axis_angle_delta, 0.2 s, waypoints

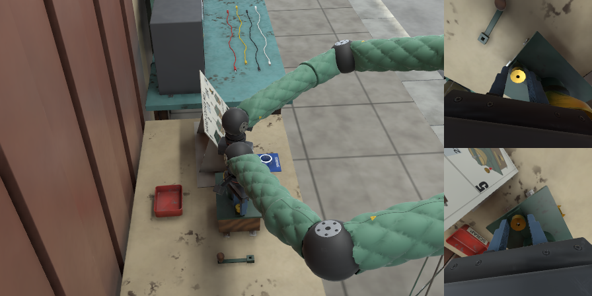R 833 -259 139, 0 0 -100, -97 26 0, 36. L 810 -84 139, 0 1 -100, 55 -83 -1, 36. Camera 748 927 1220, 8 -77 -64, -100 -9 -3

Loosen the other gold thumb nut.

right position: 0.0 -0.1 0.0; rotation: 0.01 0.01 -1.00 2.3; gripper: 1.7
left position: 0.0 0.0 0.0; rotation: 0.00 0.00 -1.00 28.4
